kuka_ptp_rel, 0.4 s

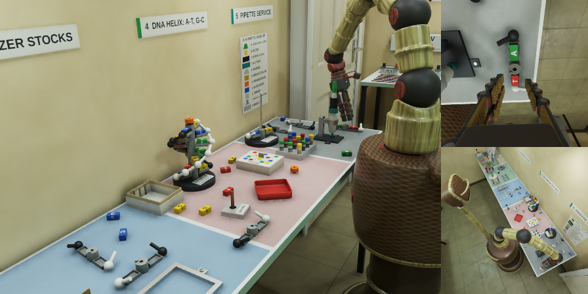R joints 67 21 36 80 -15 56 -37, 188 -529 75, -27 11 -96, -36 -93 0, 43. Torso joints 164. Base. Camera 322 1284 603, 24 -91 -35, -97 -23 -5

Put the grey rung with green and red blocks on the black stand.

PTP_REL {A1 -1.19, A2 2.10, A3 -0.81, A4 -2.00, A5 -1.04, A6 3.10, A7 1.86}
